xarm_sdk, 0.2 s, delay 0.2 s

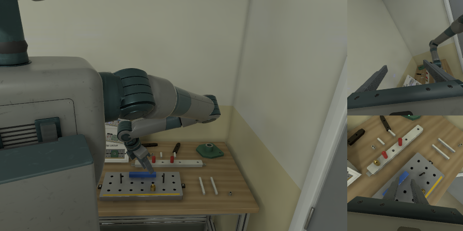R 411 -430 88, 9 -42 -90, -97 -23 1, 41. L 597 50 615, 4 -100 -7, -94 -1 -35, 128. Base. Camera -497 -53 805, 80 -44 -41, -46 -89 6
right.set_servo_cartesian([411.1, -430.3, 88.0, 179.7, -25.8, -76.8])
right.set_gripper_position(270)
left.set_servo_cartesian([596.7, 49.5, 615.5, -101.6, -69.2, -166.7])
left.set_gripper_position(850)
base.move(0.0, 0.0, 0.0)

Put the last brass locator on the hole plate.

right.set_servo_cartesian([519.8, -444.6, 88.0, 179.9, -25.8, -69.7])
left.set_servo_cartesian([596.7, 49.5, 615.5, -101.5, -69.2, -166.9])
base.move(0.1, 0.1, 0.0)
